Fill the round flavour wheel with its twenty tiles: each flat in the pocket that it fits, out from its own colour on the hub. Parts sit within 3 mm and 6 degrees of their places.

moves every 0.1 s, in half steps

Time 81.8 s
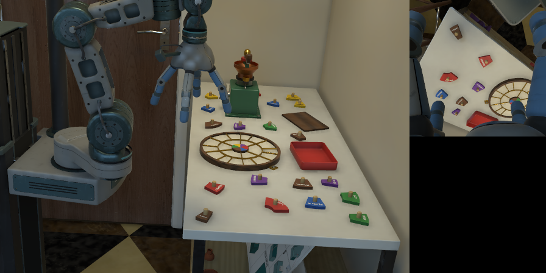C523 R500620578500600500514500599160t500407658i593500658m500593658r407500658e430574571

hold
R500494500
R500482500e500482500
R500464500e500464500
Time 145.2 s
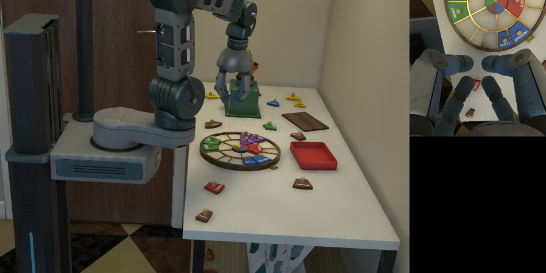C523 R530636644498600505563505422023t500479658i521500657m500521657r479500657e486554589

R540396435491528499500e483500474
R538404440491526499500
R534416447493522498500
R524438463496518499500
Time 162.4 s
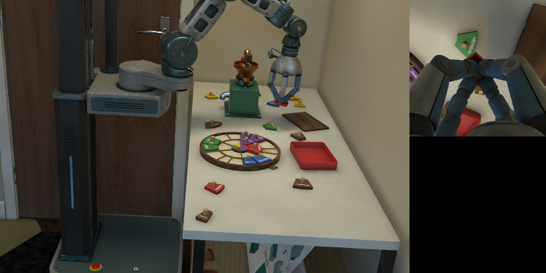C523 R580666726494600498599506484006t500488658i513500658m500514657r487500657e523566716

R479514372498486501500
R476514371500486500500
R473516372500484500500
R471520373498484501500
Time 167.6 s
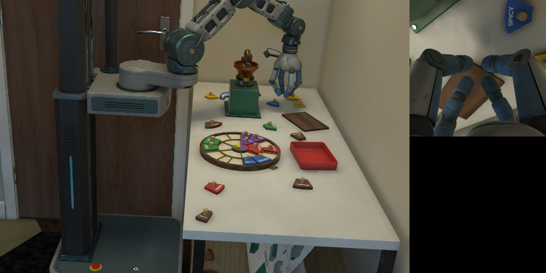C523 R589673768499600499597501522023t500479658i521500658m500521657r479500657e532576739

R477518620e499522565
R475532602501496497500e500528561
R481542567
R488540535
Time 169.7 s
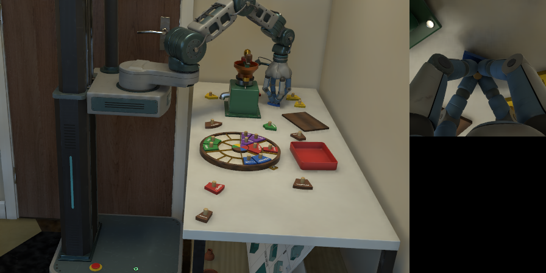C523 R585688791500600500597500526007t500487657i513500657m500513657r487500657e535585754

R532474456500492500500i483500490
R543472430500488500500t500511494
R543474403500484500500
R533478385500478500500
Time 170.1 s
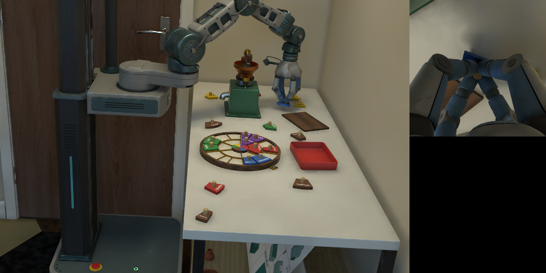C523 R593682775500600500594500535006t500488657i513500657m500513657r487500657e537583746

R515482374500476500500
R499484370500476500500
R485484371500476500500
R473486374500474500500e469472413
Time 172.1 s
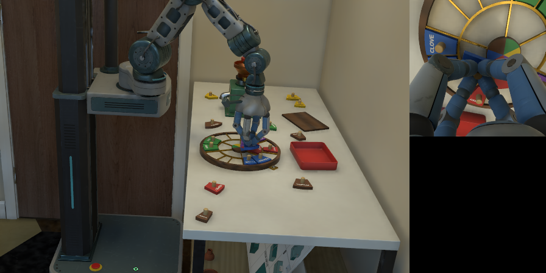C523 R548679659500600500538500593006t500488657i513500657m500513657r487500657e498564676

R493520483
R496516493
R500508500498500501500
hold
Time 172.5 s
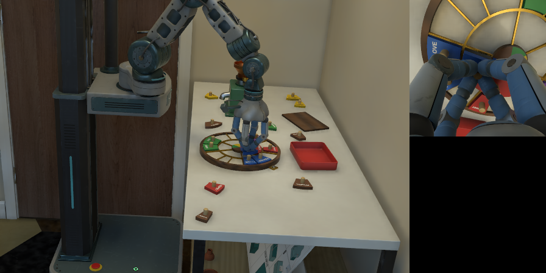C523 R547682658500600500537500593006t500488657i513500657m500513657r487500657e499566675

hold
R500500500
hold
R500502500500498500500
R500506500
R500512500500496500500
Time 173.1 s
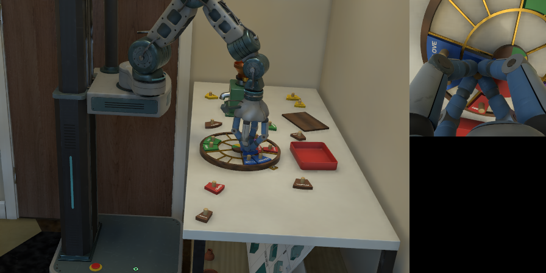C523 R547683658500600500536500593006t500488657i513500657m500513657r487500657e499566675

R500514500
R500514500
R500510500
R498506501
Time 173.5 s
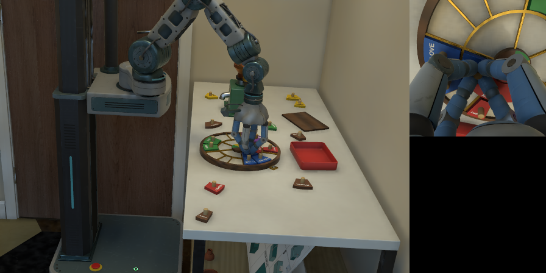C523 R547686658500600500535500594006t500488657i513500657m500513657r487500657e501567674

hold
R500502500
hold
R500502500
Rt500508496i487500493m500487493r513500493
Rt500503499i496500498m500495498r504500498
R500500500t500499500i501500500m500501500r499500500
Rt500497500i503500500m500503500r497500500
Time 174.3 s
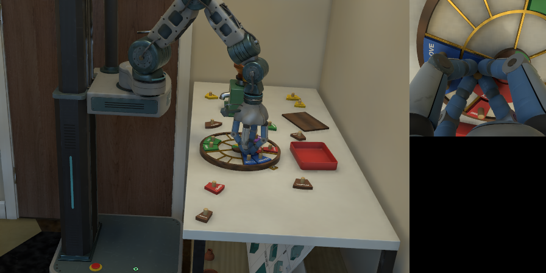C523 R547685658500600500535500594009t500486657i514500657m500515657r485500657e501567674

Rt500495500i505500500m500505500r495500500
R500498500t500493500i507500500m500507500r493500500
R501494502m500507500
R502480506m500503500r497500500
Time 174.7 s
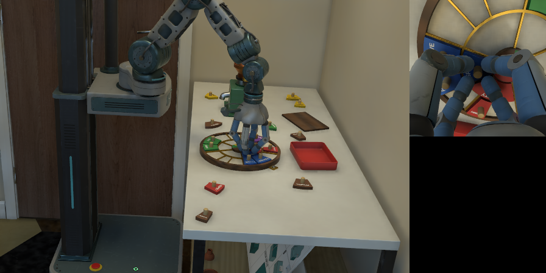C523 R547685658500600500535500594023t500479657i520500657m500522657r479500657e500567674

R507466515500498500500i501500500
R520454544500492500500
R535452577501484502500
R547462605501480502500
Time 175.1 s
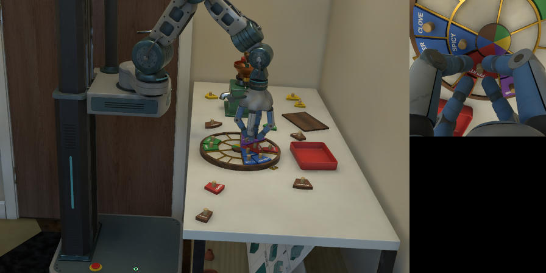C523 R552676669500600500528500596024t500479657i521500657m500521657r479500657e499563680

R553474617500478500500
R557482623500478500500
R558488624500478500500
R558492624500476500500
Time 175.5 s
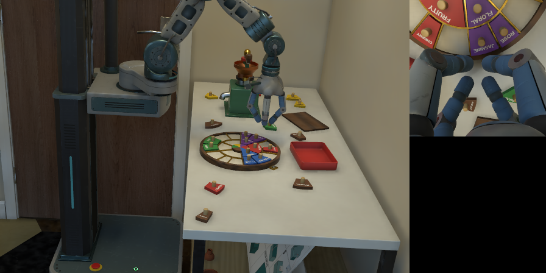C523 R563672691500600499515501599024t500479657i521500657m500521657r479500657e506563692

R556496625500476500500
R556498625502478499500e548520558
R556500625502478499500e550526560
R557500623502476499500
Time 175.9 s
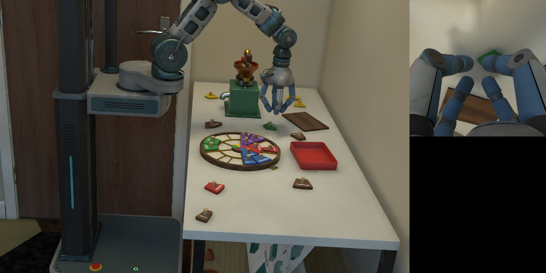C523 R576672720500600500496500600024t500479657i521500657m500521657r479500657e516567705

R557500623500476500500
R555502623500476500500
R555502623502478499500
R555504621501478497500
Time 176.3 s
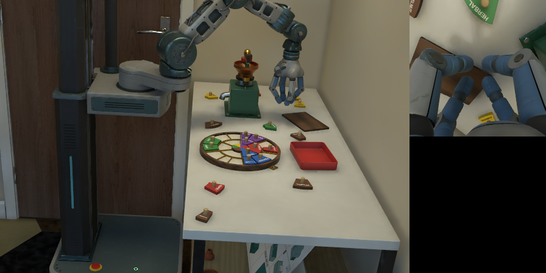C523 R586672743499600500481500598024t500479657i521500657m500521657r479500657e527573720

R557506621499478498500
R555508621499478498500
R554510619502478499500
R553514615502478499500
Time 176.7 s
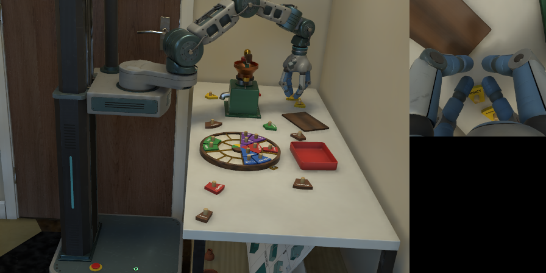C523 R598673768499600500465500594024t500479657i521500657m500521657r479500657e538583738

R552518612501480497500
R546524601501482497500
R539528584501484497500
R528530556499488498500
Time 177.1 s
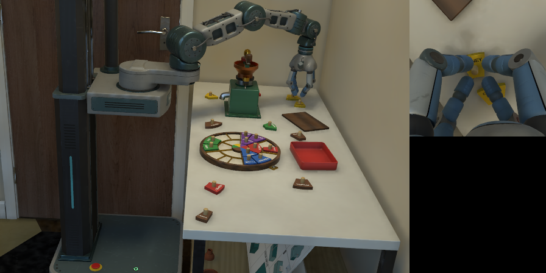C523 R607678789499600500453500588024t500479657i521500657m500521657r479500657e546598755

R518530536
R510524518501498497500
R504518505
R502508499
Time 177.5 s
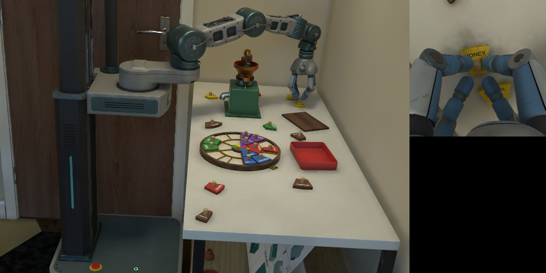C523 R610683794500600500450500587024t500479657i521500657m500521657r479500657e547605760

hold
hold
hold
hold
hold
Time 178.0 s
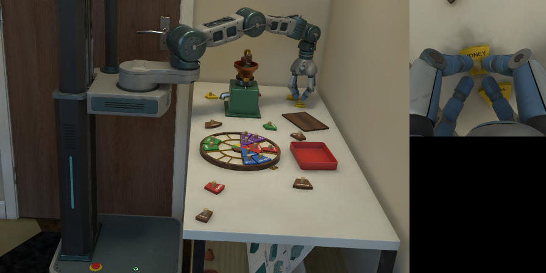C523 R610684794500600500450500587024t500479657i521500657m500521657r479500657e547605760

R502512499t500505500i496500500m500496500r504500500
R502524499
R502526499t500505500i496500500m500496500r504500500
R500518500t500505500i495500500m500496500r505500500
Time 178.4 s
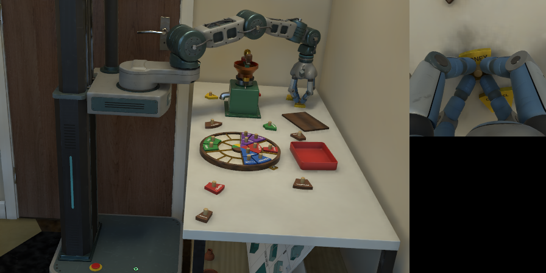C523 R610687794500600500450500587015t500484657i518500657m500518657r482500657e548607760

R500510500t500505500m500496500
Rt500505500i495500500m500496500r505500500
Rt500499500i498500500m500501500r505500500
R499500498t500501499m500498499r501500499
R498488494500502500500t500506497i492500496m500491496r507500496
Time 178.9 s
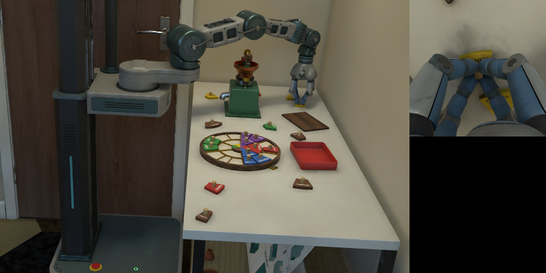C523 R610688793500600500450500587011t500487658i514500658m500516658r486500658e548607760

R498474486500508500500t500511495i485500492m500484492r514500492
R494460460500522500500t500512494i481500489m500482490r518500490e495462464
R489458430500538500500
R483462405500554500500i483500490
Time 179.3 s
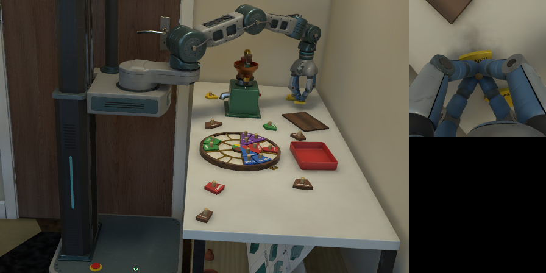C523 R609682786501600500464500593007t500489657i513500657m500515657r487500657e546599753

R475472395501564502500
R468482393501568502500
R463486390501570502500
R458490392501574502500
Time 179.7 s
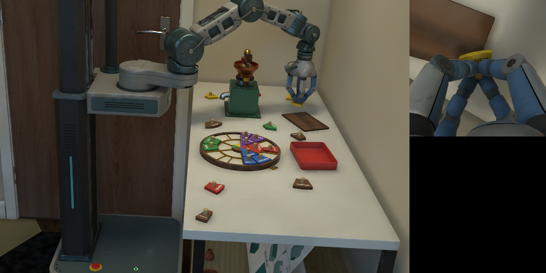C523 R603677764501600500511500599007t500489657i513500657m500515657r487500657e541585737

R453492397501576502500
R446494402499576503500
R442494403498576501500
R437496406500576500500e451460436
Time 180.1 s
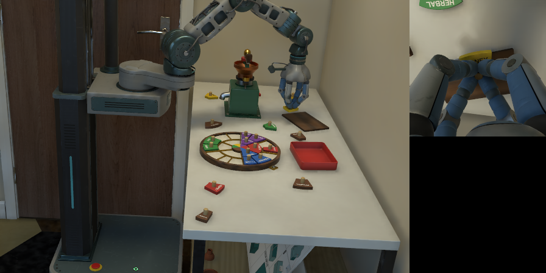C523 R592676743501600500562500579007t500489657i513500657m500515657r487500657e532575723

R434496410501576502500
R429496413501578502500
R426496418501578502500
R421496422499578503500
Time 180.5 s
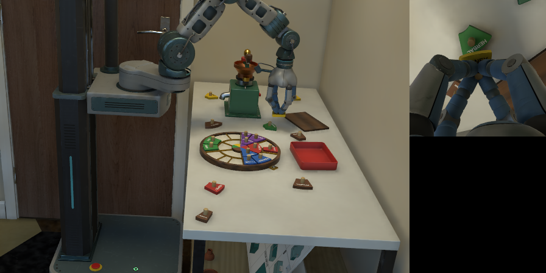C523 R577675725501600500594499534007t500489657i513500657m500515657r487500657e521567711

R419496423499578503500
R417498428500578500500
R413500429500576500500
R409502430501576502500
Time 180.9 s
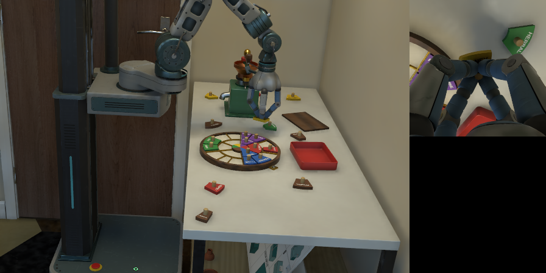C523 R560675709501600500598499479007t500489657i513500657m500515657r487500657e507560702

R410506432501576502500
R418514438501570502500
R429520447499560503500e461496468
R450524461499542503500e476502472
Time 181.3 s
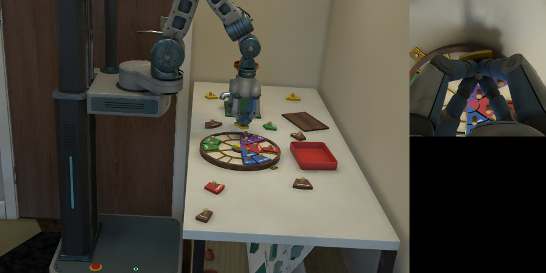C523 R544677698500600500579500438007t500489657i513500657m500515657r487500657e496557695

R469524474500526500500e492506480
R486520488500512500500e502506487
R494516495
hold
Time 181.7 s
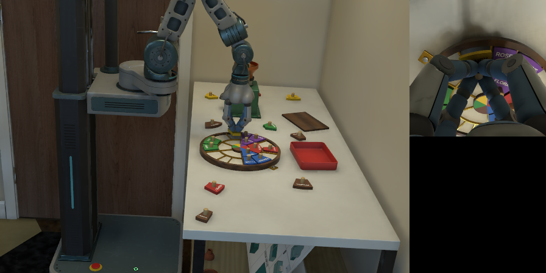C523 R538682693500600500567500426007t500489657i513500657m500515657r487500657e496558692

R500502500500500500500
hold
R500500500t500511494m500482490r516500491
hold
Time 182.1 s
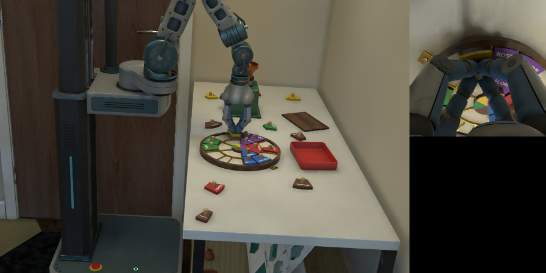C523 R538682693500600500567500426007t500489657i513500657m500514657r487500657e496558692

R501502502500502500500
R499506503499502498500
R497512503499502498500
R499514503499502498500e506508498
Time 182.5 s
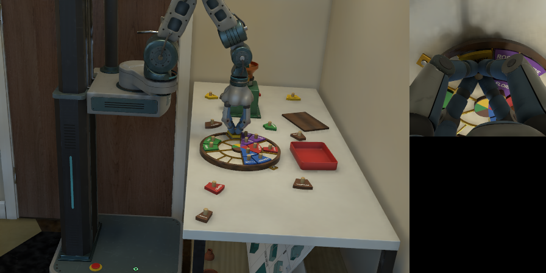C523 R538684693501600499566499425006t500489657i513500657m500514657r487500657e497559692

R501514502e505510496
R500512500
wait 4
Rt500506497i491500495m500491495r508500496
Rt500499500i501500500m500501500r501500500
Rt500498500i502500500m500502500r498500500
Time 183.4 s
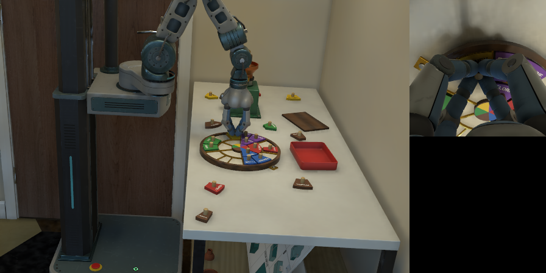C523 R538685693501600499566499425009t500488657i514500657m500516657r487500657e498560692

R500500500t500496500i504500500m500504500r496500500
R500498500t500492500i507500500m500507500r492500500
R500494500t500492500i507500500r492500500
R506484505t500495500i504500500m500502500r495500500
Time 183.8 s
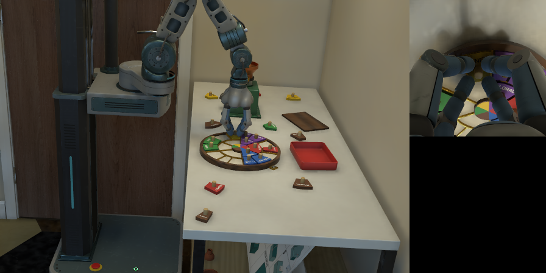C523 R538685693501600499566499425023t500480657i521500657m500522657r479500657e497560692

R517474514r499500500
R542466533
R565462555
R582464575500498500500
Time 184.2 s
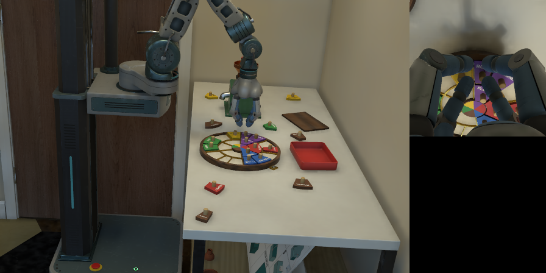C523 R548677702501600499566499425023t500479657i521500657m500521657r479500657e498559695

R588468586
R586472595500498500500
R584474600500498500500
R575474604500498500500
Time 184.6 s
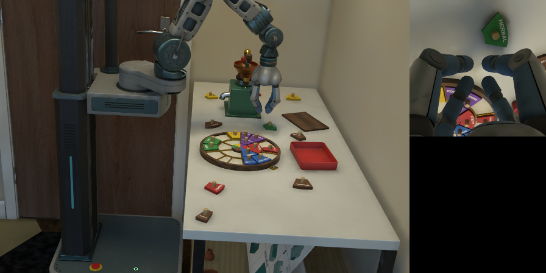C523 R566672721501600499567499426023t500479657i521500657m500521657r479500657e509561706

R568474609500498500500
R561474613
R553476617
R543478623500498500500e537524566
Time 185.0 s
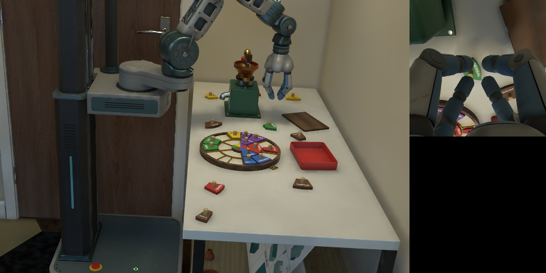C523 R577667742500600499567499426023t500479657i521500657m500521657r479500657e519565719

R533480626
R521484628502498499500
R512490631
R499496630
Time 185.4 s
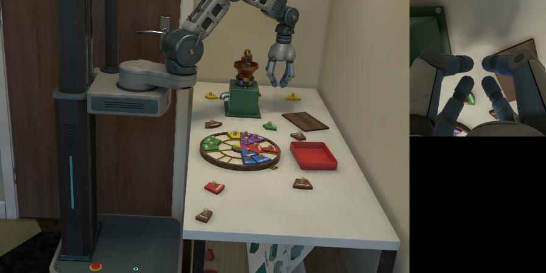C523 R582663769500600500568500427023t500479657i521500657m500521657r479500657e525570735

R486502630500498500500
R473512628
R464524625502498499500
R454538615502498499500
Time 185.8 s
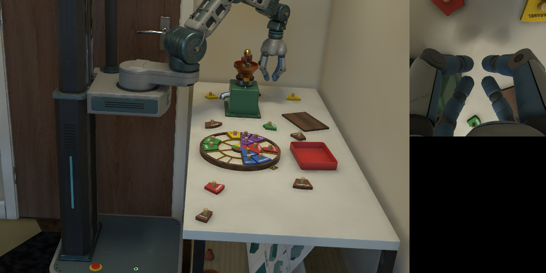C523 R576667798500600500569500428023t500479657i521500657m500521657r479500657e527574752

R450548608
R451556591502498499500e492530561
R455558571502496499500e492530549
R468550544e496526533
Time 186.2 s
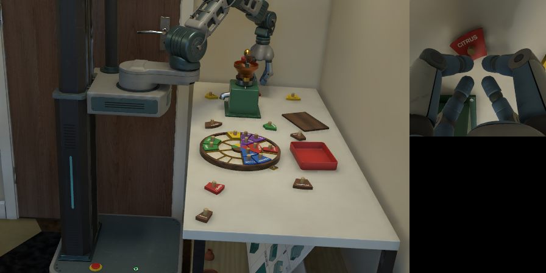C523 R567677815500600500570500429023t500479657i521500657m500521657r479500657e525580765

R481538525
R491526511
R495518504
hold
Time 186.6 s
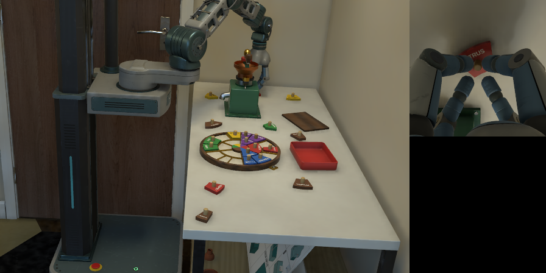C523 R565683818500600500571500429023t500479657i521500657m500521657r479500657e525583769

R500504500
hold
hold
hold
R500512500t500504500i495500500m500496500r504500500
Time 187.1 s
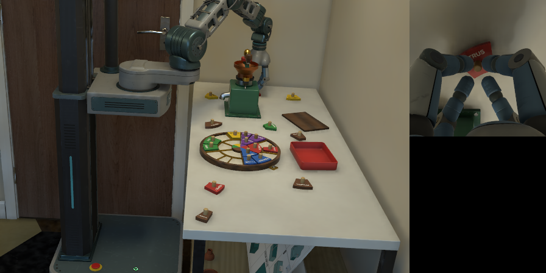C523 R565684818500600500571500429023t500479657i521500657m500521657r479500657e525583769

R501524497
R502524499t500504500m500496500r504500500
R500516500t500504500i495500500m500495500r504500500
R500508500t500504500i495500500r504500500
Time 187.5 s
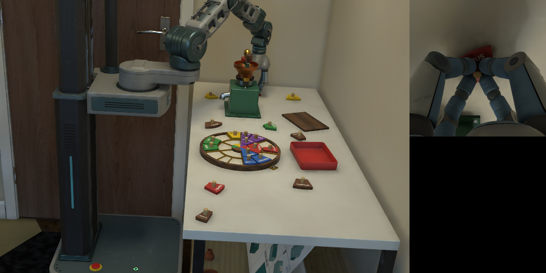C523 R565688818500600500571500429014t500484657i516500657m500517657r484500657e526585770

Rt500504500i495500500m500495500r504500500
Ri499500500m500498500r500500501
R501500497t500503498i494500497m500494497r507500497
R508494491500502500500t500508495i487500492m500487492r514500492
R520484483500506500500t500511493i482500489m500482489r519500489
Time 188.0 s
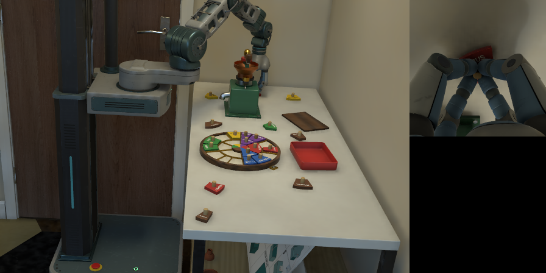C523 R565688818500600500570500429008t500487657i513500657m500513657r486500657e527585770

R540476460500514500500t500510494r517500490
R556474438500522500500m500484491
R565474413500532500500
R566476396500540500500
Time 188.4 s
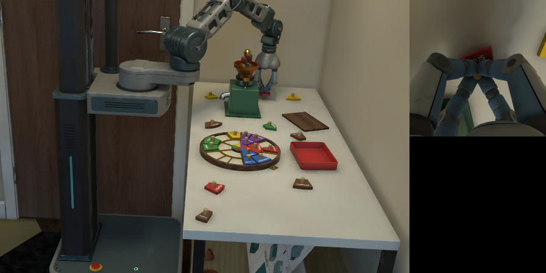C523 R576683806500600500559500419007t500487656i512500657m500513657r487500657e530583762

R556476384500546500500
R544478379500548500500
R531480377500550500500e505478421
R520482376498552501500e494476420
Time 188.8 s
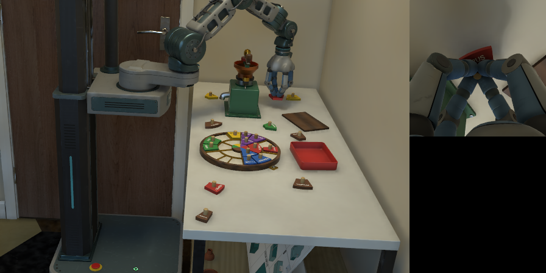C523 R585679781500600501528501404007t500487656i512500657m500513657r487500657e533578746

R509484374498552501500
R500484372500552500500
R492486373500550500500
R485490371498548501500
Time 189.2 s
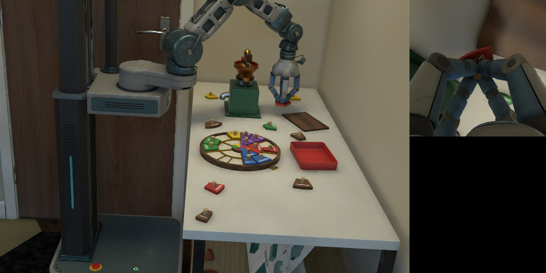C523 R586675754500600501491501400007t500487656i512500657m500513657r487500657e529572729

R480492374498546501500
R475494374500546500500
R471496373500544500500
R466500372500540500500
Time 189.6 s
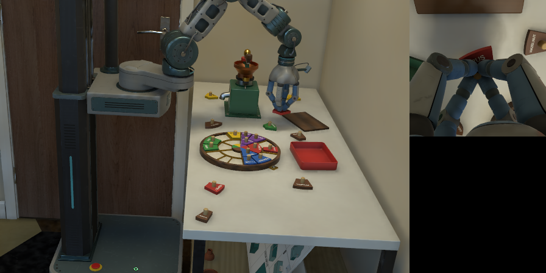C523 R580674728501600500459501409007t500487656i512500657m500513657r487500657e523566715

R463502375499538503500e467488429
R461506376499536503500
R459510375500532500500
R460516378500528500500
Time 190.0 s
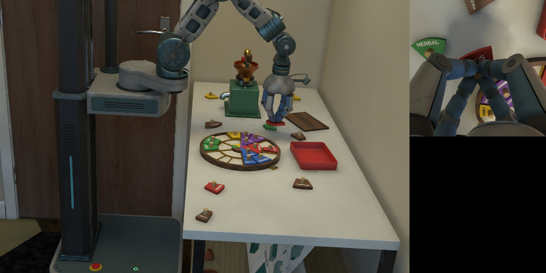C523 R572675702500600500437500423007t500487656i512500657m500513657r487500657e516564700

R463518390500522500500t500509496i484500491r517500490
R469520407498516501500
R477520432498510501500
R484518455500506500500
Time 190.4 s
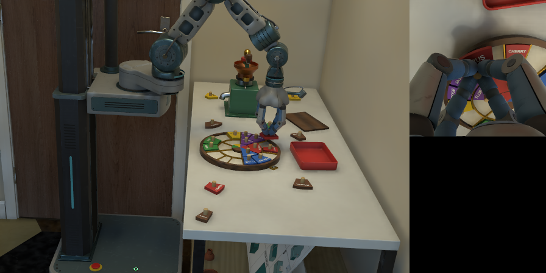C523 R565679682500600500427500431007t500487656i512500657m500513657r487500657e514565691

R490514476500504500500
R496512487
hold
hold
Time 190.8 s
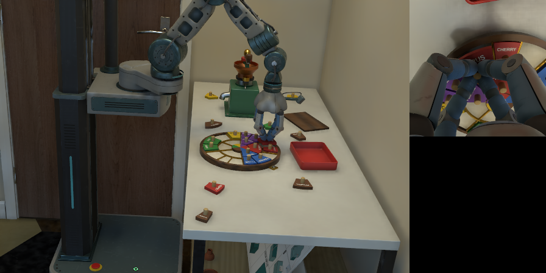C523 R564682679500600500426500433007t500487656i512500657m500513657r487500657e514566688

hold
hold
R500506500500498500500
R500510500
R500514500502498499500
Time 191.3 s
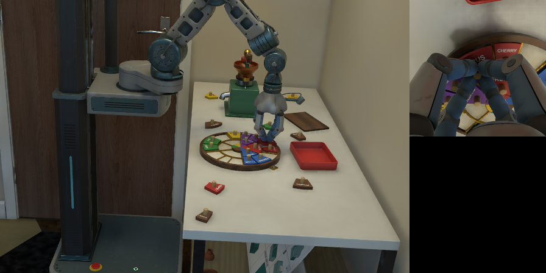C523 R564683679500600500427500432007t500487656i512500657m500513657r487500657e515566688

R500514500
R500512500
R500510500t500509495r518499489
hold
